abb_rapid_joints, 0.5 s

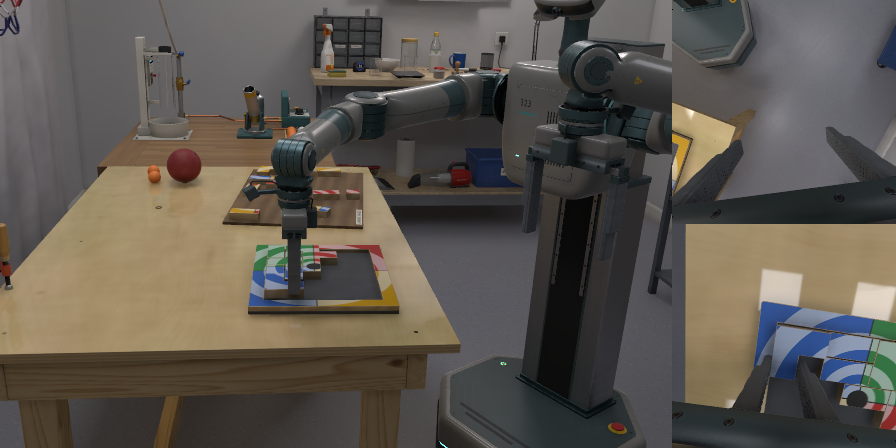R joints 88 1 -96 36 -86 85 66, 797 -49 49, -1 0 -100, -52 -85 0, 38. L joints 111 58 -95 92 101 -102 35, 603 427 258, 0 0 -100, 0 100 0, 128. Torso joints 600. Base. Camera 1484 1032 620, -56 -76 -33, -81 58 2
T_ROB_R: MoveAbsJ [88.2,1.0,-96.0,35.8,-86.0,84.9,66.3], vmax, fine, tool0;
T_ROB_R: g_MoveTo 38.1;
T_ROB_L: MoveAbsJ [110.5,57.9,-94.7,91.9,101.3,-102.3,34.7], vmax, fine, tool0;
T_ROB_L: g_MoveTo 128.0;
Set_torso [600.0];
Set_base [0.0,0.0,0.0];

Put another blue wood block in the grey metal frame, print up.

T_ROB_R: MoveAbsJ [87.1,0.7,-96.3,35.0,-86.3,84.0,65.9], vmax, fine, tool0;
T_ROB_R: g_MoveTo 26.0;
